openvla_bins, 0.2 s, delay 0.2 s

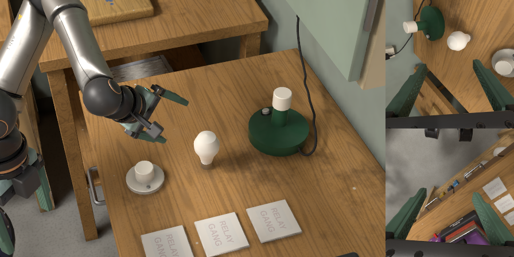R -253 146 905, 1 72 70, 47 -62 63, 80. L -45 -17 1231, 50 17 85, -51 85 13, 80. Camera 1054, -1 -72 -70

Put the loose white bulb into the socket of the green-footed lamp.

128 128 128 128 128 128 255 133 134 137 107 134 72 255
